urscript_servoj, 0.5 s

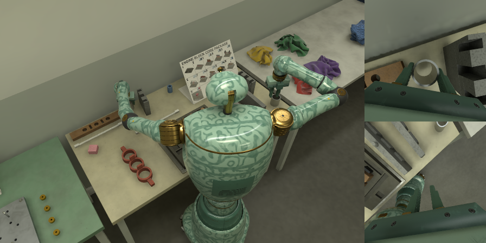R joints 106 76 -82 128 148 -127 99, 351 -328 1109, 0 1 -100, 0 -100 -1, 24. L joints 59 44 -37 48 81 -82 12, 617 507 887, 35 -1 -94, -4 -100 -1, 57. Torso joints 348. Base. Camera -735 226 2221, 65 -3 -76, -9 -99 -4
servoj([1.8530, 1.3290, -1.4297, 2.2370, 2.5909, -2.2245, 1.7268]) # right
rq_move(198) # right
servoj([1.0280, 0.7637, -0.6396, 0.8397, 1.4213, -1.4392, 0.2166]) # left
rq_move(123) # left
set_torso([0.348])
set_base([0.000, 0.000, 0.0000])

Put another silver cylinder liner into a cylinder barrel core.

servoj([1.8526, 1.3304, -1.4294, 2.2386, 2.5901, -2.2238, 1.7264]) # right
servoj([0.9513, 0.9722, -0.5922, 1.3642, 1.7542, -1.7621, 0.2707]) # left
rq_move(148) # left
set_base([0.000, 0.000, 0.0001])
